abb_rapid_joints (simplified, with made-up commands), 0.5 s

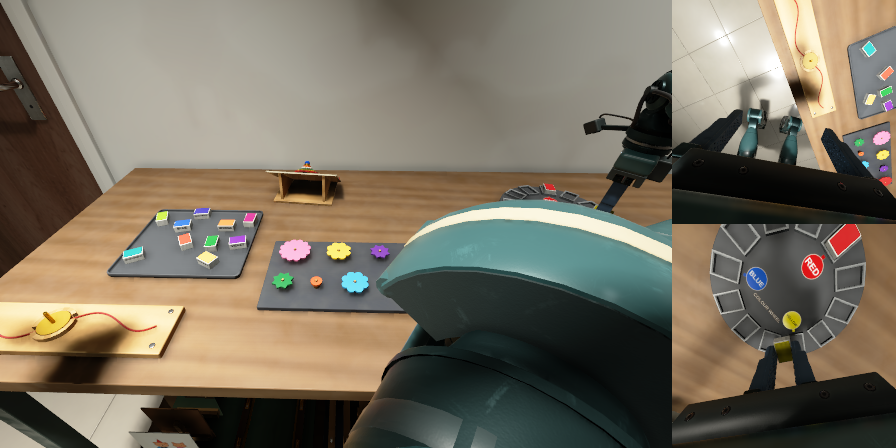R joints 81 129 -83 56 -84 93 -62, -53 -772 66, 2 1 -100, -18 -98 -1, 21. L joints 122 10 -98 73 -59 97 -117, 462 4 225, 0 0 -100, 0 -100 0, 110. Torso joints 251. Base. Head -54 37. Camera 80 -71 393, 47 -65 -60, -81 -59 0
T_ROB_R: MoveAbsJ [81.1,129.0,-83.0,55.9,-84.2,93.3,-62.3], v10, fine, tool0;
T_ROB_R: g_MoveTo 21.3;
T_ROB_L: MoveAbsJ [121.9,9.7,-98.0,73.4,-59.2,96.9,-116.6], v10, fine, tool0;
T_ROB_L: g_MoveTo 110.0;
Set_torso [251.1];
Set_base [0.0,0.0,0.0];
Set_head [-53.9,36.9];

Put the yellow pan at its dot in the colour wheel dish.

T_ROB_R: MoveAbsJ [82.8,126.3,-86.6,48.3,-84.6,91.2,-65.3], v80, fine, tool0;
T_ROB_R: g_MoveTo 17.6;
Set_base [0.1,0.2,0.0];
